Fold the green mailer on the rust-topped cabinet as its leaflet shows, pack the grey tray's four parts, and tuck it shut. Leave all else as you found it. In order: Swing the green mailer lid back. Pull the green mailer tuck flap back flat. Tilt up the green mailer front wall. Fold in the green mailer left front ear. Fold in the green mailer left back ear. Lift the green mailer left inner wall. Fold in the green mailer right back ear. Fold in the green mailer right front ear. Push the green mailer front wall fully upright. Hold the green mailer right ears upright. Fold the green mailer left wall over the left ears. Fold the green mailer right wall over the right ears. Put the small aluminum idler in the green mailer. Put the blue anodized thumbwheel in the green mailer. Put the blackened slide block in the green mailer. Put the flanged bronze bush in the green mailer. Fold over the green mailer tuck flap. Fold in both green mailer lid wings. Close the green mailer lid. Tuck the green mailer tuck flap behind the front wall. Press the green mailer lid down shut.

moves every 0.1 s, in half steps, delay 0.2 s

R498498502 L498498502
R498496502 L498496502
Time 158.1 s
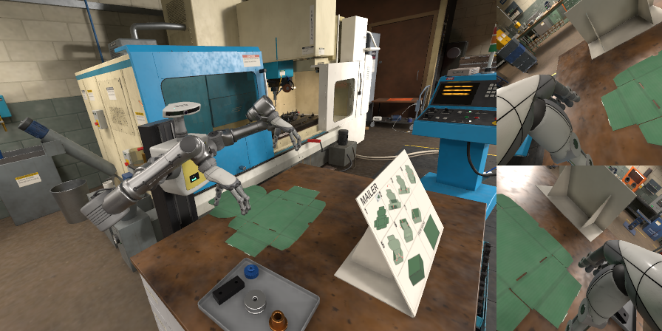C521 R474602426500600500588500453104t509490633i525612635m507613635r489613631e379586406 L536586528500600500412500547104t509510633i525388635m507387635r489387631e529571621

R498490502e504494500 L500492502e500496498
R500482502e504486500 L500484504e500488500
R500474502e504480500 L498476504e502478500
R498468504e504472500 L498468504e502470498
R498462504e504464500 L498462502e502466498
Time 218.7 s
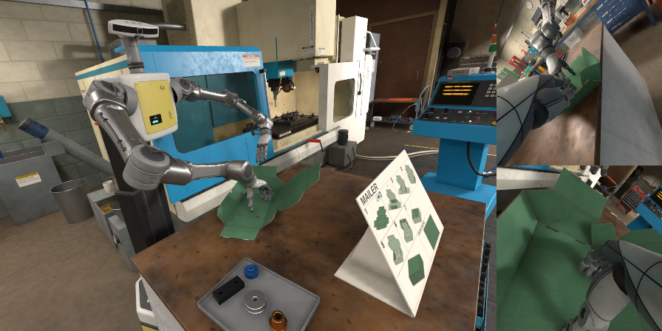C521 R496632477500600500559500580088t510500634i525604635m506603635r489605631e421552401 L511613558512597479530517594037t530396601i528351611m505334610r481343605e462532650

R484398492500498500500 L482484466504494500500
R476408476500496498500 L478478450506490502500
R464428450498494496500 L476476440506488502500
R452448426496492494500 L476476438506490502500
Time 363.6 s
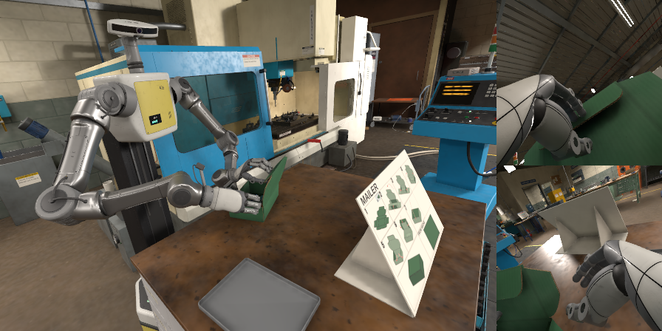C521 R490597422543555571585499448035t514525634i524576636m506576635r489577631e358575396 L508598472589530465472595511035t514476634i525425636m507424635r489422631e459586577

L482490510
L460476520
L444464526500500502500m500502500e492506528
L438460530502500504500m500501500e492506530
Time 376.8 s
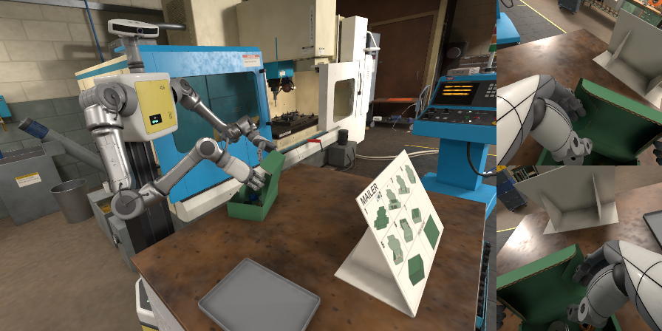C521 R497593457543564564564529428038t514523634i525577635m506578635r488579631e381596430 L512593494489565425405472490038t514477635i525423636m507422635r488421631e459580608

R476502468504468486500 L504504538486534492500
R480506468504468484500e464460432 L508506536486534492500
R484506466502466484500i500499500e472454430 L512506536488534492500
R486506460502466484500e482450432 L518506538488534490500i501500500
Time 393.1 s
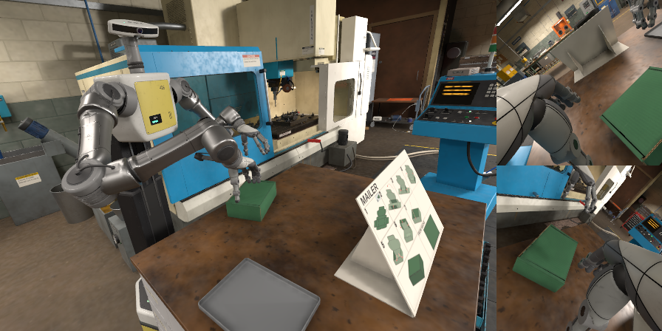C521 R486588427504600508544491589104t509490633i525610636m506613635r488613631e391555386 L498587519517598487422521558104t509510633i525389635m506388636r488387632e450582618

hold
hold
hold
hold
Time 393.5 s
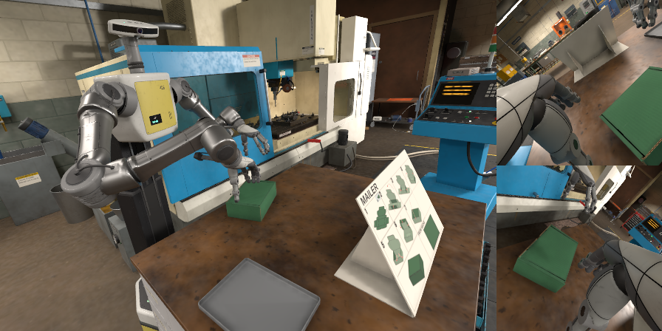C521 R486588427504600508544491589104t509490633i525610636m506613635r488613631e391555386 L498588519517598487422521558104t509510633i525389635m506388636r488387632e450582618

hold
hold
hold
hold
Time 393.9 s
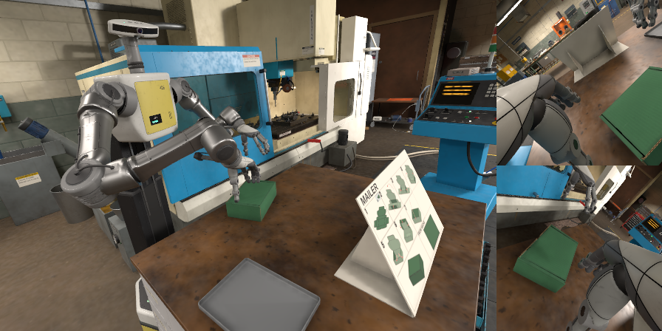C521 R486588427504600508544491589104t509490633i525610636m506613635r488613631e391555386 L498588519517598487422521558104t509510633i525389635m506388636r488387632e450582618

hold
hold
hold
hold
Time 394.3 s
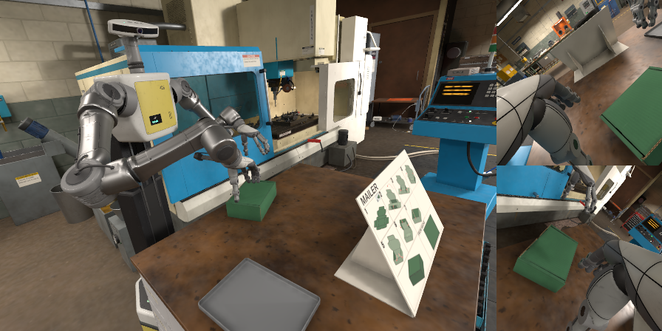C521 R486588427504600508544491589104t509490633i525610636m506613635r488613631e391555386 L498588519517598487422521558104t509510633i525389635m506388636r488387632e450582618

done
